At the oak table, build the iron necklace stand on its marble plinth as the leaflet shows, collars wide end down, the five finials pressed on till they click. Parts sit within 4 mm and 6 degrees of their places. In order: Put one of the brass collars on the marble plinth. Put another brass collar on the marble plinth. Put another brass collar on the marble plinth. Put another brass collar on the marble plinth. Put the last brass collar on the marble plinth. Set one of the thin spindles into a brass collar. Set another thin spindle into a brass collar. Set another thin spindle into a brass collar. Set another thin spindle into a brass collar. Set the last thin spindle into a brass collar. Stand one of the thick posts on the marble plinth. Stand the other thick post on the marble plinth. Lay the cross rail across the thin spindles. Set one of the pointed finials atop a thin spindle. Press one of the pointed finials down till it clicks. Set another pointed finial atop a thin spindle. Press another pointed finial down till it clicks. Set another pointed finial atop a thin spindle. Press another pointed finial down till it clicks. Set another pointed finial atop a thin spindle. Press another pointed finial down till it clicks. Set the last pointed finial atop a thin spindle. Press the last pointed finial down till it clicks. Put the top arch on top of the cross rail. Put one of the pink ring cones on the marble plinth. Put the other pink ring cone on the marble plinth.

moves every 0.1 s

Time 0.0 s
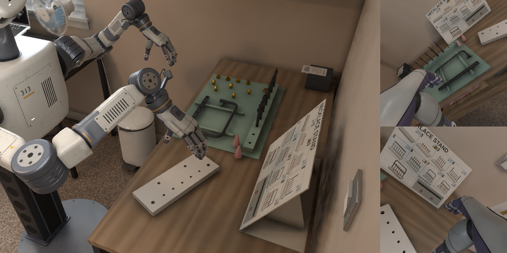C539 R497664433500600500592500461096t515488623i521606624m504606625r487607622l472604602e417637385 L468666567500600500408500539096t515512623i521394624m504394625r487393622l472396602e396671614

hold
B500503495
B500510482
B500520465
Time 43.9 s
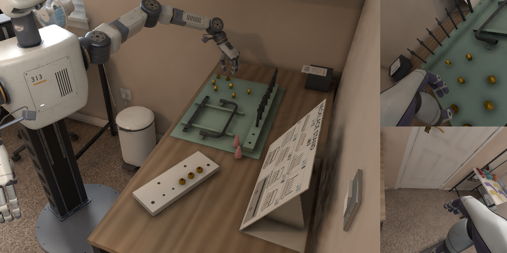C539 R392664386500600500539500408096t515488623i521606624m504606625r487607622l472604602e306638384 L548708622500600500421500561029t515475625i524431625m506431625r490460566l479461560e456636619

L501516507e505512498
hold
L500502500
hold
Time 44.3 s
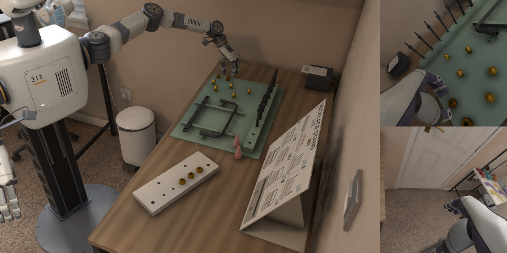C539 R392664386500600500539500408096t515488623i521606624m504606625r487607622l472604602e306638384 L548712624500600500421500561029t515475625i524431625m506431625r490460566l479461560e457639618

hold
L500508500
Re500500499 L501515499e503510498
L501519499e504512497
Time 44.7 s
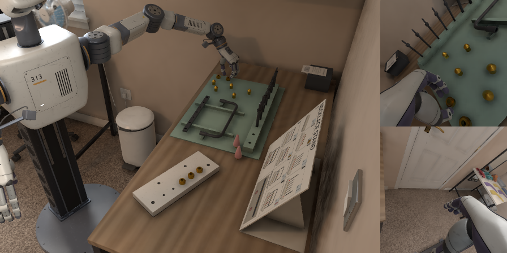C539 R392664386500600500539500408096t515488623i521606624m504606625r487607622l472604602e306638384 L548716624500600500421500561029t515475625i524431625m506431625r490460566l479461560e458641618

L501516499e503514499
Re499499500 L500511500e502508499
hold
Lt500495500i500504500m500505500
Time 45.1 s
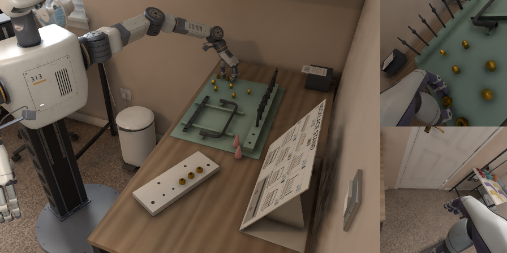C539 R392664386500600500539500408096t515488623i521606624m504606625r487607622l472604602e306638384 L548719623500600500421500561028t515475624i524432625m506432625r490460566l479461560e459644617

hold
Lt500495500m500505500
Lt500494499i500504500m500505500
Lt500493499m500505500
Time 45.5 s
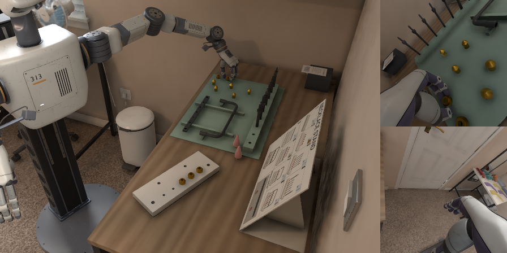C539 R392664386500600500539500408096t515488623i521606624m504606625r487607622l472604602e306638384 L548719624500600501421499561021t515473625i524437625m506438625r490460566l479461560e459644617

Li500504500m500505500
Li500504501m500505500
Lt500495500i500504501m500501500
Lt500497499i499500499m500501499
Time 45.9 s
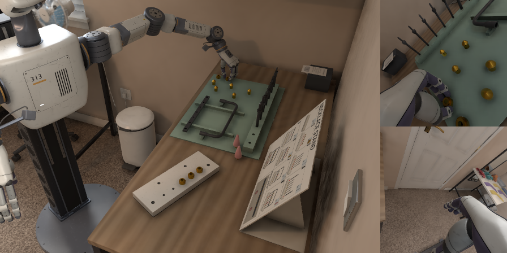C539 R392664386500600500539500408096t515488623i521606624m504606625r487607622l472604602e306638384 L548719624500600500421500561016t515472625i524440626m506441626r490460566l479461560e459644617

L500502500t500493498i499501498m500502498r500500499l500500499
Li499501499m500503499r500500497l500500498
Lt501492499l500500497
Li500503500r500500497
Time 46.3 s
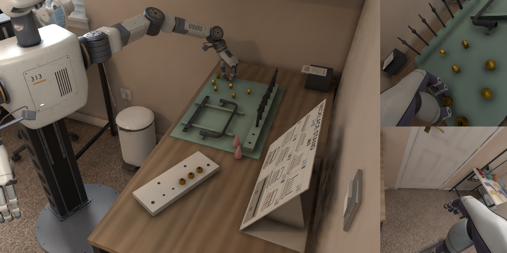C539 R392664386500600500539500408096t515488623i521606624m504606625r487607622l472604602e306638384 L548719624500600501421500561016t515472625i523439625m506442626r490460563l479461557e459644617

hold
Lt500493498r500499498l500499498
hold
L501496499499500500500
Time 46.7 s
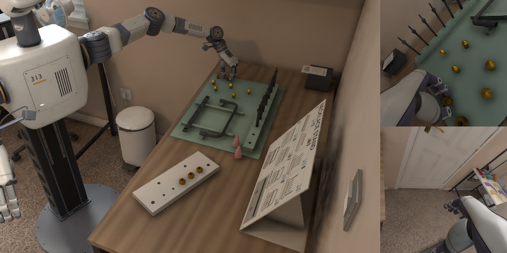C539 R392664386500600500539500408096t515488623i521606624m504606625r487607622l472604602e306638384 L548719624500600501421500561016t515471625i524440626m506442626r490459561l479460555e459644617

L501486498
L500473491
L500462478
L501464461
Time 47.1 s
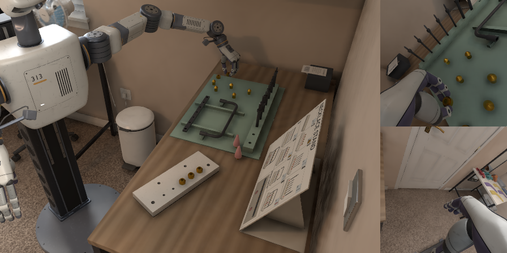C539 R392664386500600500539500408096t515488623i521606624m504606625r487607622l472604602e306638384 L549708618500600500421500561015t515471625i524440626m506442626r490459561l479460555e455641620

L502477448
L503490440500499500500
L503496438
L502496438
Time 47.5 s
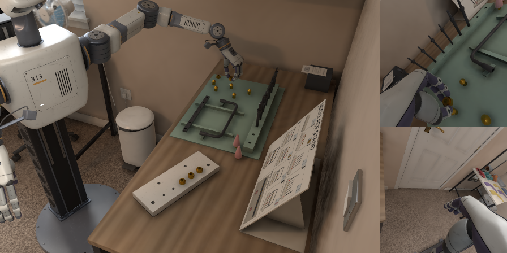C539 R392664386499600500539500408096t515488623i521606624m504606625r487607622l472604602e306638384 L550704596500600500420500560015t515471625i524440626m506442626r490459561l479460555e453637621

L501496437
L499496437499499500500
L498497438
L496497438
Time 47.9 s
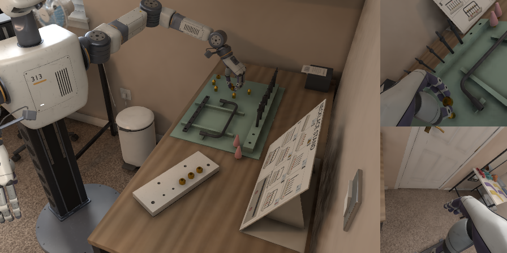C539 R392664386499600500539500408096t515488623i521606624m504606625r487607622l472604602e306638384 L549703572500600500420500560015t515471625i524439626m506442626r490459561l479460555e457634618

L494496438
L492496438500499500500
L490496438
L488497438500499500500
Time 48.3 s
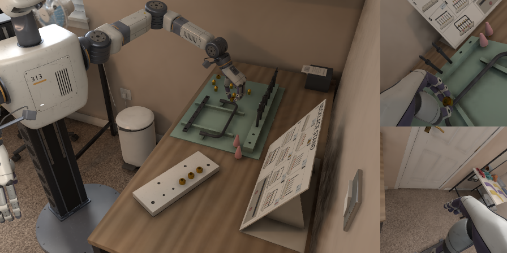C539 R392664386499600500539500408096t515488623i521606624m504606625r487607622l472604602e306638384 L546702551500600500419500559015t515471625i524440626m506442626r490459561l479460555e463635614

L487496439
L484496439500499500500
L483496440
L481497440500499500500
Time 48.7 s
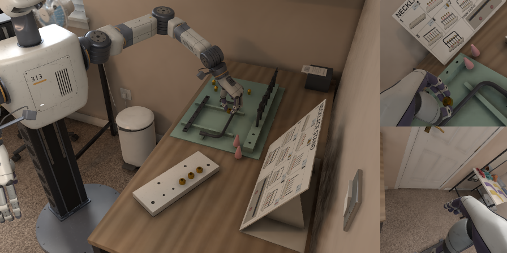C539 R392664386499600500539500408096t515488623i521606624m504606625r487607622l472604602e306638384 L540700525500600500419500558015t515471625i524440626m506442626r490459561l479460555e472639607

L480497442499499500500
L477496442499499500500
L475496443500499500500
L474496444
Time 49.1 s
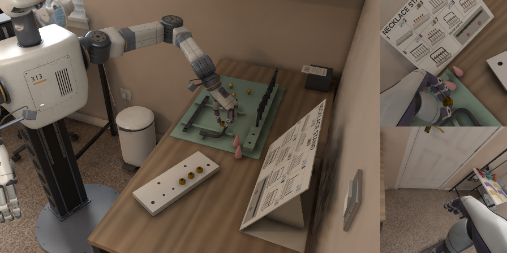C539 R392664386499600500539500408096t515488623i521606624m504606625r487607622l472604602e306638384 L531699503500600500418500557015t515471625i524440626m506442626r490459561l479460555e481645597

L473496445500499500500e524511463
L470497445
L468496446
L466497446500499500500t501494499i499503499m500504499
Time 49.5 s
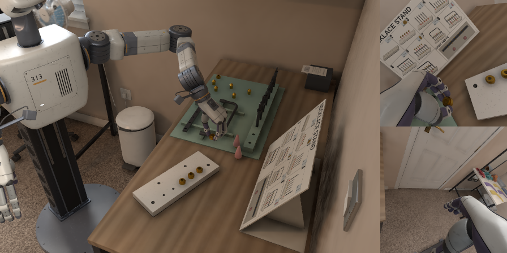C539 R392664386499600500539500408096t515488623i521606624m504606625r487607622l472604602e306638384 L519697482500600500417500556015t515471625i524440626m506442626r490459561l479460555e490649582

L466496447
L464497448e516507447
L463496450
L462497451500499500500
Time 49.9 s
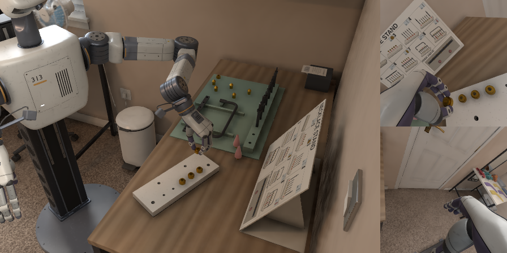C539 R392664386499600500539500408096t515488623i521606624m504606625r487607622l472604602e306638384 L506696462500600500417501556015t515471625i524440626m506442626r490459561l479460555e496653562

L460497451
L461503453
L462513455e497510445
L469526462e494514455
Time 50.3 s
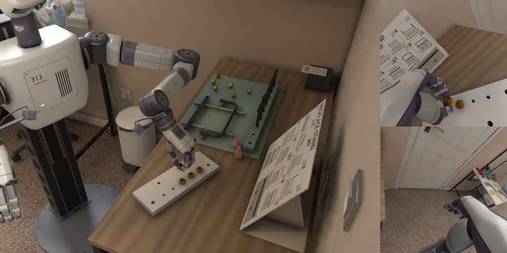C539 R392664386499600500539500408096t515488623i521606624m504606625r487607622l472604602e306638384 L491698445500600500416500555015t515471625i524440626m506442626r490459561l479460555e497656541

L477537473500499500500e492518467
L487539485e493519483
L494533494
L498521498
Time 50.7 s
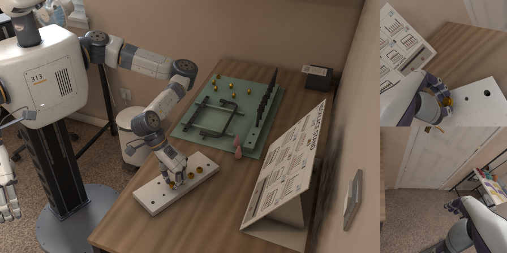C539 R392664386500600500539500408096t515488623i521606624m504606625r487607622l472604602e306638384 L486712439500600500416500554015t515471625i524440626m506442626r490459561l479460555e494663531

hold
hold
hold
L501501500
L502502500
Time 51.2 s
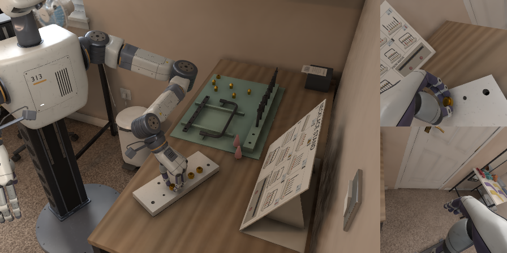C539 R392664386500600500539500408096t515488623i521606624m504606625r487607622l472604602e306638384 L486713439500600500416500554015t515471625i524440626m506442626r490459561l479460555e494664532

L502503500
L501503500
hold
Lt500495499i500502499m500502499
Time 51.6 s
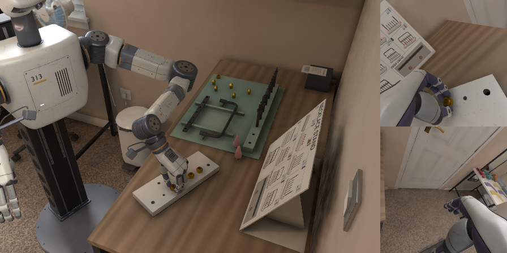C539 R392664386500600500539500408096t515488623i521606624m504606625r487607622l472604602e306638384 L487714439500600500416500554015t515471625i524440626m506442626r490459561l479460555e494664532

Lt500498500i500501500m500501500
Lt500501500i500499500m500499500
Lt500503500i500497500m500497500
Lt500505500i500495500m500494500
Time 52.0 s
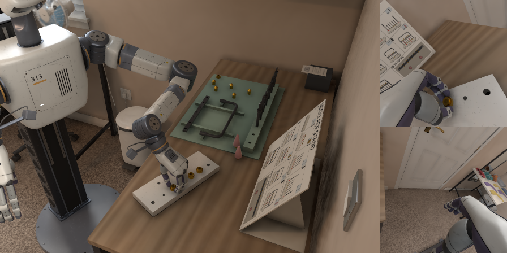C539 R392664386500600500539500408096t515488623i521606624m504606625r487607622l472604602e306638384 L487714439500600500416500554019t515473625i524438626m506440626r490459561l479460555e494664532

Lt500507500i500493500m500488500r500500502l500500502
Lm500491500
Lt500505499m500494499r500501503
Lt499503499m500499499r500500502l500500502
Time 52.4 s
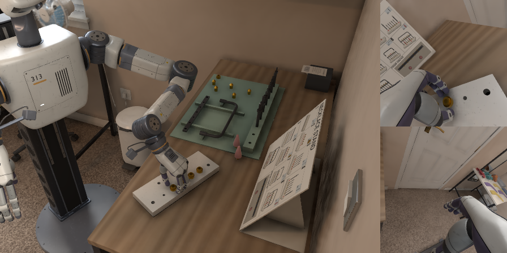C539 R392664386500600500539500408096t515488623i521606624m504606625r487607622l472604602e306638384 L487714439500600500416500554033t515479624i524431626m506430625r491460563l478460557e494664532

Lm500501500r500500502
L500498500t500499500m501500500r499500502l501501502
L500489501t500494500i500502500m500501500r499500500l501501500
L501479505i500502499r500500498l501500498
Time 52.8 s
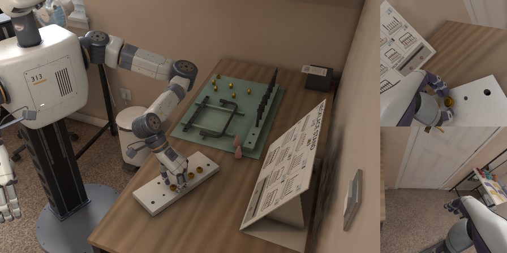C539 R392664386500600500539500408096t515488623i521606624m504606625r487607622l472604602e306638384 L487712439500600500416500554030t515477624i524432626m507431625r490460565l479461559e494664532

L506475520500501500500t500495500r500500497
L510478538500502500500t500500501i500498500r500500502l500500502
L514487552500503500500r500500502l500500502e506486556
L515494558500503500500t500501500r500500502
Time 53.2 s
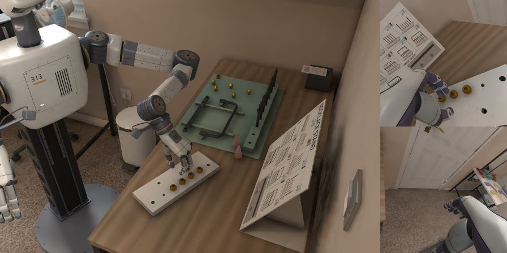C539 R392664386500600500539500408096t515488623i521606624m504606625r487607622l472604602e306638384 L491705454501600499417501556029t515475625i524431625m506432625r490460565l479460559e496659545

L516499560501503500500r500500501l500500501
L515501560501504501500
L515501559500504501500
L515501559500503500500
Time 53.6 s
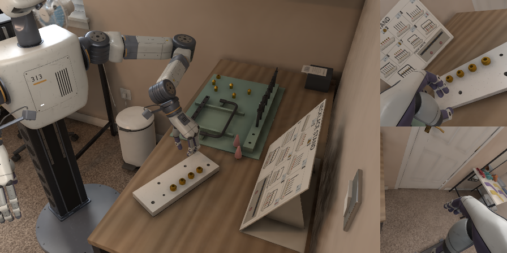C539 R392664386500600500539500408096t515488623i521606624m504606625r487607622l472604602e306638384 L496705477500600500420500560029t515475624i524431625m506432625r490460566l479461560e493655571

L515500559500503500500
L515500559501503500500
L516500560500503500500
L516500560500503501500
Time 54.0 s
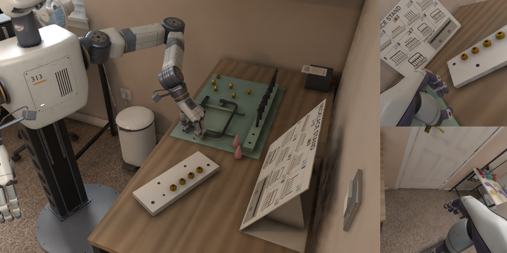C539 R392664386500600500539500408096t515488623i521606624m504606625r487607622l472604602e306638384 L502705499501600500423501563029t515475624i524431625m506432625r490460566l479461560e482647595

L515500560500503501500
L515500560500503500500
L516500560500503500500e454475539
L516500560500503500500
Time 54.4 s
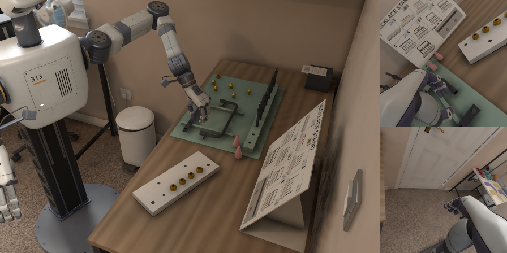C539 R392664386500600500539500408096t515488623i521606624m504606625r487607622l472604602e306638384 L508705522500600500425500567029t515475624i524431625m506432625r490460566l479461560e465635613

L516500559500503500500
L515501560500503500500
L515500559500503500500
L516500560500503500500e469483512
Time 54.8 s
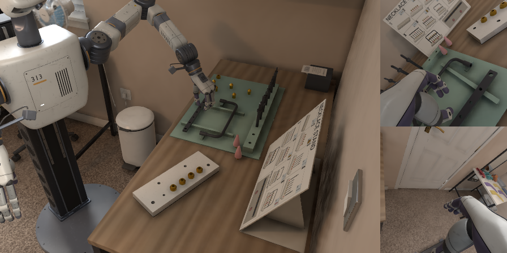C539 R392664386500600500539500408096t515488623i521606624m504606625r487607622l472604602e306638384 L514705545500600499428500569029t515475624i524431625m506432625r490460566l479461560e450627621

L516500559501503500500e474492510
L516500560501504500500e476502510
L515500559500504500500
L515500559500504500500
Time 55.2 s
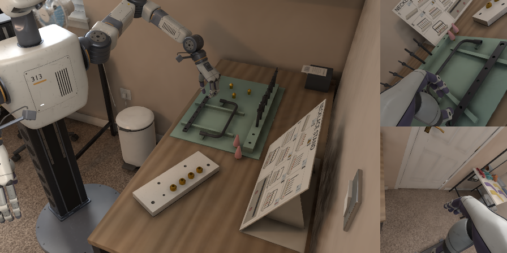C539 R392664386500600500539500408096t515488623i521606624m504606625r487607622l472604602e306638384 L520705568500600500431500572029t515475624i524431625m506432625r490460566l479461560e440626625

L515500559500503500500
L515500559500503500500
L516501560500504500500
L516501560501504500500
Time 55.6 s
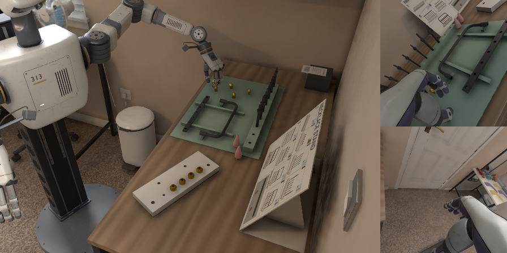C539 R392664386500600500539500408096t515488623i521606624m504606625r487607622l472604602e306638384 L526705591500600499434501575029t515475624i524431625m506432625r490460566l479461560e436633627

L516500559501503500500
L515500559501503500500
L515500559500503500500
L515502558501503500500
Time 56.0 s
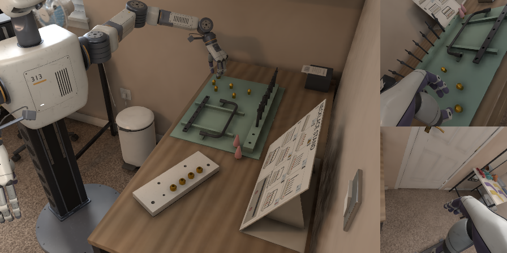C539 R392664386500600500539500408096t515488623i521606624m504606625r487607622l472604602e306638384 L532705613500600499437501578029t515475624i524431625m506432625r490460566l479461560e440639626

L514508553501503500500
L512515544
L508519529
L504518514501501500500
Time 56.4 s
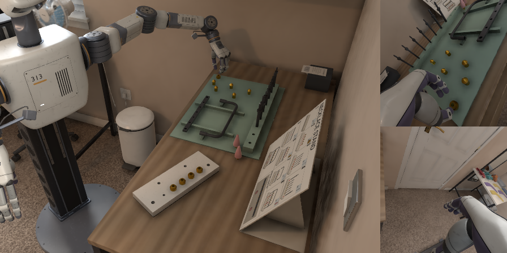C539 R392664386500600500539500408096t515488623i521606624m504606625r487607622l472604602e306638384 L536710628500600500439500580029t515475624i524431625m506432625r490460566l479461560e450643622

L501511504
hold
hold
hold
hold
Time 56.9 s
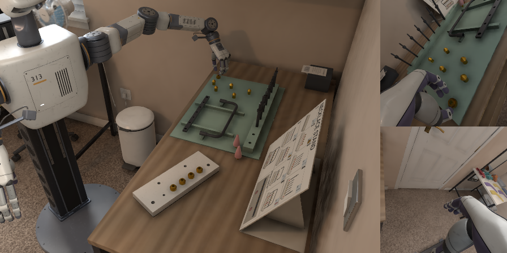C539 R392664386500600500539500408096t515488623i521606624m504606625r487607622l472604602e306638384 L536712629500600501440500580029t515475624i524431625m506432625r490460566l479461560e452644621

L500508500499499500500
L500515499
L500519499
L501517499
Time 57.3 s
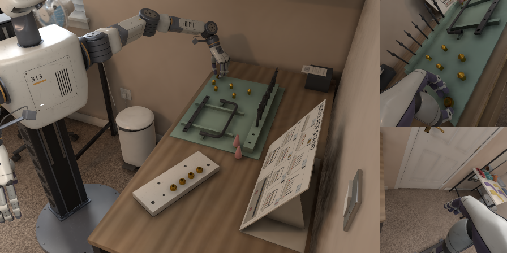C539 R392664386500600500539500408096t515488623i521606624m504606625r487607622l472604602e306638384 L536718628500600500439500580029t515475624i524431625m506432625r490460566l479461560e453646621

L501511500
hold
hold
Lt500495500i500505500m500505500
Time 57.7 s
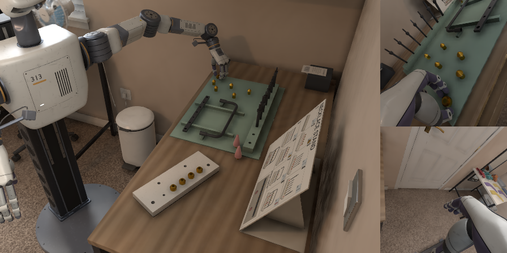C539 R392664386500600500539500408096t515488623i521606624m504606625r487607622l472604602e306638384 L536719628500600500439500579029t515475624i524431625m506432625r490460566l479461560e454647620

hold
Li500505500m500505500
L500502500t500494500i500505500m500505500
Li500505500m500505500
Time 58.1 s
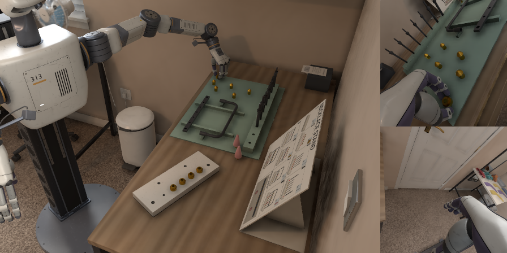C539 R392664386500600500539500408096t515488623i521606624m504606625r487607622l472604602e306638384 L536719629500600500439500579022t515474625i524437625m506437625r490460566l479461560e454647620

Lt500493500i500505500m500505500
Lt500492499i500505500m500505500
Lt500496499i500506500m500500499
Lt500493498i499502499m500502499
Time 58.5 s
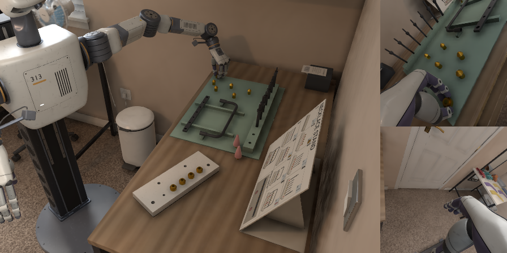C539 R392664386500600500539500408096t515488623i521606624m504606625r487607622l472604602e306638384 L536719629500600500439500579017t515473625i524442626m506440625r490460566l479461560e454647620

Lt500490498m500503499r500499498l500500498
Lm500503499r500500497
Lr500500497l501500497
Lr500500497
Ll500499498
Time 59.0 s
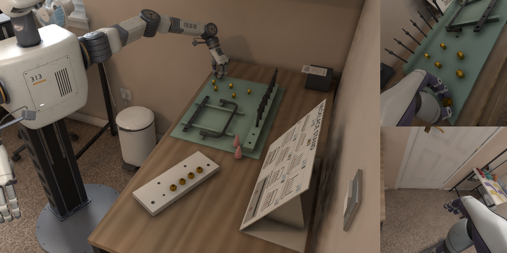C539 R392664386500600500539500408096t515488623i521606624m504606625r487607622l472604602e306638384 L536719629500600500439500579017t515473625i523441625m506441625r490460562l479460557e454647620

hold
hold
L501492498r500499499l500500499
L500480495
L499467483
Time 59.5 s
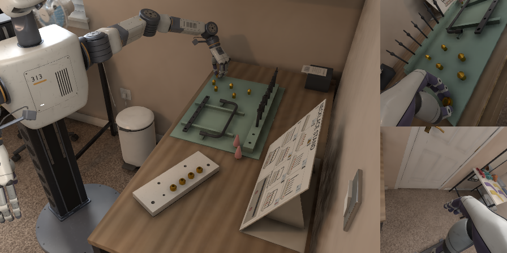C539 R392664386499600500539500408096t515488623i521606624m504606625r487607622l472604602e306638384 L536716628500600500439500580016t515471625i524441625m506440626r490459561l478460555e453646621

L496462469500502500500
L495471453500503500500
L494485444500504500500
L494496439500503500500
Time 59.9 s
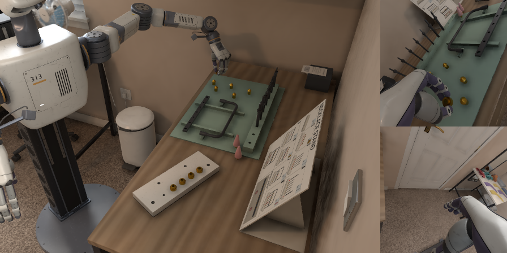C539 R392664386500600500539500408096t515488623i521606624m504606625r487607622l472604602e306638384 L535705613500600500442500581016t515471625i524441625m506440626r490459561l478460555e445640624

L494498437499504500500
L492498437499504500500
L492498438499504500500
L491498438500504500500
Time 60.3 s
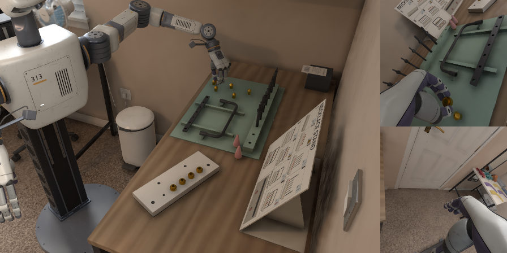C539 R392664386500600500539500408096t515488623i521606624m504606625r487607622l472604602e306638384 L532705589500600500446500584016t515471625i524440625m506440626r490459561l478460555e444638625

L490498439500504500500
L489499438499504500500
L488498438499503500500
L487498439499504500500
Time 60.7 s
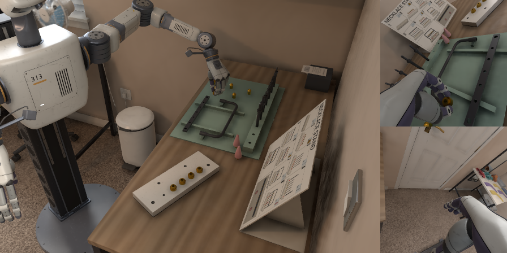C539 R392664386499600500539500408096t515488623i521606624m504606625r487607622l472604602e306638384 L528704565500600500450500587016t515471625i524440625m506440626r490459561l478460555e448635623

L486498439500504500500
L486499439500504500500
L485499439500504500500
L484498439500504500500
